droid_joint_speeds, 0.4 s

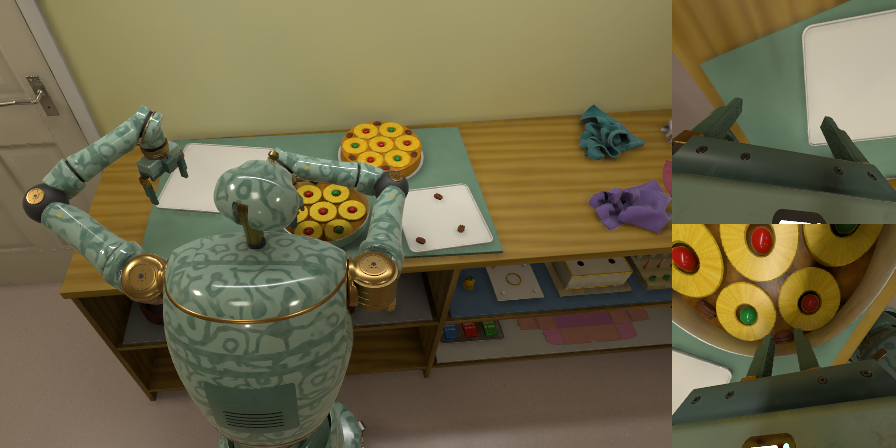R joints 104 16 -77 109 -137 130 100, 460 -21 60, -1 -1 -100, -82 -58 1, 28. L joints 137 62 -96 111 -117 129 66, 486 307 167, 0 1 -100, 89 -46 0, 110. Torso joints 148. Base. Camera -464 -189 1078, 67 3 -75, 2 -100 -2

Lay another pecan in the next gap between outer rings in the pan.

[-0.04, -0.03, -0.02, -0.01, -0.03, -0.02, 0.03, 0.75, 0.00, 0.00, 0.00, 0.00, 0.00, 0.00, 0.00, 0.00, 0.000, 0.000, 0.000, 0.000]
